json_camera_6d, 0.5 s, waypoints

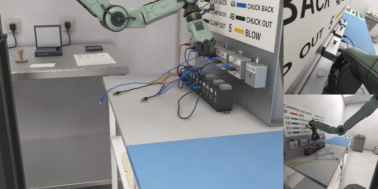R 284 -160 1480, 20 84 51, 16 48 -86, 0, tips 19 44 127, 25 68 130, 8 54 75, -13 52 67. Base. Camera 477, -1 -95 -32
{"arm": {"position": [0.284, -0.160, 1.480], "rotation": [0.965, -0.260, 0.040, 0.165, 0.480, -0.861], "gripper": 0.000, "thumb": [0.019, 0.044, 0.127], "index": [0.025, 0.068, 0.130], "middle": [0.008, 0.054, 0.075], "ring": [-0.013, 0.052, 0.067]}, "base": [0.000, 0.000, 0.000]}

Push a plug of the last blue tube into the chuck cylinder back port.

{"arm": {"position": [0.288, -0.160, 1.482], "rotation": [0.964, -0.263, 0.043, 0.170, 0.482, -0.860], "gripper": 0.000, "thumb": [0.024, 0.062, 0.117], "index": [0.028, 0.050, 0.119], "middle": [0.008, 0.054, 0.075], "ring": [-0.014, 0.052, 0.067]}, "base": [0.000, 0.000, 0.000]}
